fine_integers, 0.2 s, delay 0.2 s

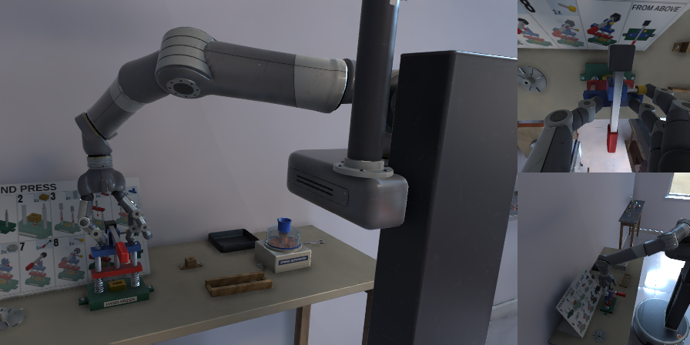R 502 479 170, -10 -5 -99, 1 -100 5, 46, tips 0 -13 176, 30 75 178, 0 56 181, -30 97 176. Base. Camera -539 572 558, 88 -44 -20, -43 -90 5
50220,47865,17017,30909,80,-1603,4562,0,-1326,17625,3034,7458,17758,0,5566,18110,-3034,9659,17559,0,0,0

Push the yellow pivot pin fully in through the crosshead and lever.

50032,49130,17177,31233,221,-1579,5331,0,-1877,17770,3034,5760,17950,0,5807,18230,-3034,9748,17562,-2,2,-2
